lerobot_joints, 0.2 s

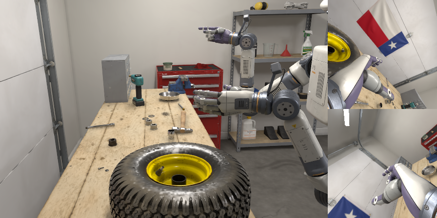R joints 46 12 4 131 -11 -79 93, 567 -316 489, 95 28 13, 26 -95 15, 54, tips 15 -3 125, 15 90 126, 6 43 74, -10 40 66, -21 39 60. L joints 14 19 16 135 43 -62 88, 535 241 312, 59 -81 4, -81 -59 7, 96, tips 15 12 123, 21 -106 124, 4 -106 125, -13 -107 122, -28 -104 102. Torso joints 731. Base. Camera 564 1111 511, 14 -95 -29, -99 -14 -2
{"right_j1.pos": 46.3, "right_j2.pos": 12.2, "right_j3.pos": 3.7, "right_j4.pos": 131.5, "right_j5.pos": -10.6, "right_j6.pos": -78.5, "right_j7.pos": 93.1, "right_grip.pos": 57, "right_thumb_x.pos": 15.3, "right_thumb_y.pos": -2.5, "right_thumb_z.pos": 125.0, "right_index_x.pos": 15.1, "right_index_y.pos": 90.5, "right_index_z.pos": 125.7, "right_middle_x.pos": 6.2, "right_middle_y.pos": 43.4, "right_middle_z.pos": 74.3, "right_ring_x.pos": -9.7, "right_ring_y.pos": 39.8, "right_ring_z.pos": 66.1, "right_little_x.pos": -20.9, "right_little_y.pos": 38.8, "right_little_z.pos": 59.7, "left_j1.pos": 13.8, "left_j2.pos": 19.1, "left_j3.pos": 16.3, "left_j4.pos": 134.9, "left_j5.pos": 42.7, "left_j6.pos": -62.1, "left_j7.pos": 88.5, "left_grip.pos": 100, "left_thumb_x.pos": 15.0, "left_thumb_y.pos": 12.0, "left_thumb_z.pos": 123.1, "left_index_x.pos": 21.1, "left_index_y.pos": -105.7, "left_index_z.pos": 124.2, "left_middle_x.pos": 4.0, "left_middle_y.pos": -106.2, "left_middle_z.pos": 125.3, "left_ring_x.pos": -12.6, "left_ring_y.pos": -106.9, "left_ring_z.pos": 121.5, "left_little_x.pos": -28.2, "left_little_y.pos": -104.4, "left_little_z.pos": 102.2, "t1.pos": 730.6, "forward.pos": 0.0, "left.pos": 0.0, "turn_left.pos": 0.0}

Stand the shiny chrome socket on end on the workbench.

{"right_j1.pos": 43.3, "right_j2.pos": 13.1, "right_j3.pos": -0.8, "right_j4.pos": 131.9, "right_j5.pos": -12.0, "right_j6.pos": -82.6, "right_j7.pos": 94.6, "right_grip.pos": 45, "right_thumb_x.pos": 15.3, "right_thumb_y.pos": 6.8, "right_thumb_z.pos": 124.9, "right_index_x.pos": 15.0, "right_index_y.pos": 85.1, "right_index_z.pos": 125.7, "right_middle_x.pos": 6.1, "right_middle_y.pos": 43.7, "right_middle_z.pos": 74.4, "right_ring_x.pos": -10.0, "right_ring_y.pos": 39.8, "right_ring_z.pos": 66.6, "right_little_x.pos": -20.6, "right_little_y.pos": 38.8, "right_little_z.pos": 59.4, "left_j1.pos": 13.8, "left_j2.pos": 19.0, "left_j3.pos": 16.2, "left_j4.pos": 135.0, "left_j5.pos": 42.6, "left_j6.pos": -62.1, "left_j7.pos": 88.5, "left_grip.pos": 100, "left_thumb_x.pos": 15.0, "left_thumb_y.pos": 12.0, "left_thumb_z.pos": 123.1, "left_index_x.pos": 21.1, "left_index_y.pos": -105.6, "left_index_z.pos": 124.2, "left_middle_x.pos": 4.0, "left_middle_y.pos": -106.2, "left_middle_z.pos": 125.3, "left_ring_x.pos": -12.6, "left_ring_y.pos": -106.9, "left_ring_z.pos": 121.5, "left_little_x.pos": -28.2, "left_little_y.pos": -104.4, "left_little_z.pos": 102.2, "t1.pos": 730.7, "forward.pos": 0.0, "left.pos": 0.0, "turn_left.pos": 0.0}
